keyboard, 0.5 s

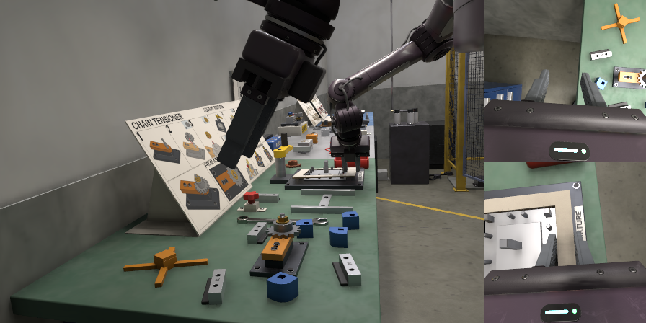R 323 274 1226, 18 79 58, 95 0 -31, 26. L -8 66 425, -47 87 15, 31 0 95, 48. Base. Camera 319, -1 18 98, 100 8 0

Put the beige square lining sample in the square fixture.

R> a1 f7 z15
